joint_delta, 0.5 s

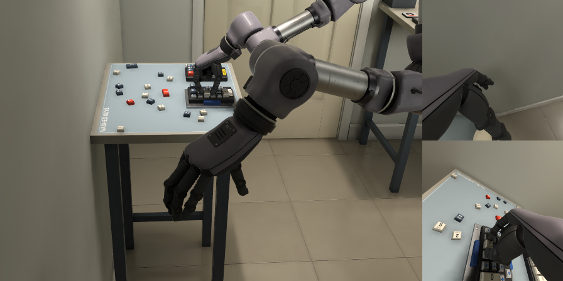R joints -38 -2 105 -34 -40 55, 228 -314 44, 0 0 -100, 82 -58 0, 8, tips 14 30 124, 22 61 125, 5 45 63, -12 42 56, -28 39 51. L joints 1 25 109 21 -71 8, 487 386 214, 0 0 -100, -100 0 0, 96, tips 15 12 123, 26 -105 124, 5 -106 125, -16 -106 122, -40 -102 103. Torso joints 627. Base. Camera 724 992 700, -32 -80 -51, -94 35 4

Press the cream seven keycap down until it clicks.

R486536489429571620511t500493500i501508500m500499510r500498510l500498507 B500500500
